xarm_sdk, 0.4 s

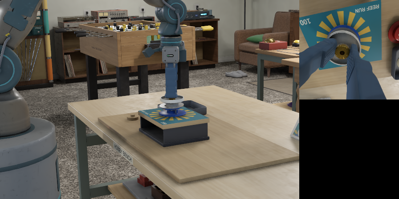R 535 0 142, -1 1 -100, 45 89 0, 25. Camera -70 -1352 460, 36 91 -22, 93 -37 -4
arm.set_servo_cartesian([535.1, -0.3, 142.0, 179.8, -0.9, 153.1])
arm.set_gripper_position(232)

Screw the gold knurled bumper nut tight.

arm.set_servo_cartesian([542.7, -9.7, 141.6, 180.5, 0.1, 96.9])
arm.set_gripper_position(0)
